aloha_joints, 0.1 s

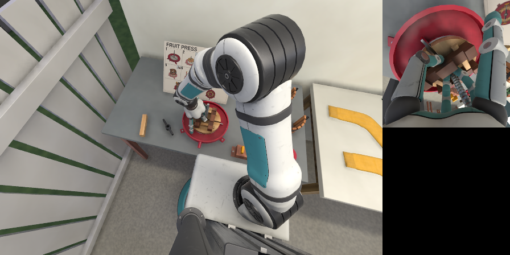R joints -46 30 121 -34 36 164, 419 255 98, 21 -26 -94, 0 -96 27, 27, tips 0 -22 146, 99 -32 140, 11 18 146, -12 17 146, -94 -30 144. Torso joints 679. Base. Camera 1 203 843, 41 10 -91, 24 -97 0
[-0.806, 0.527, 2.111, -0.598, 0.632, 2.861, 0.17, 0.000, -0.022, 0.146, 0.099, -0.032, 0.140, 0.011, 0.018, 0.146, -0.012, 0.017, 0.146, -0.094, -0.030, 0.144, 0.679, 0.000, 0.000, 0.000]

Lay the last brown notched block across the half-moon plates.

[-0.806, 0.527, 2.111, -0.598, 0.632, 2.861, 0.21, 0.000, -0.027, 0.146, 0.100, -0.032, 0.140, 0.015, 0.021, 0.146, -0.016, 0.021, 0.146, -0.095, -0.030, 0.143, 0.679, 0.000, 0.000, 0.000]
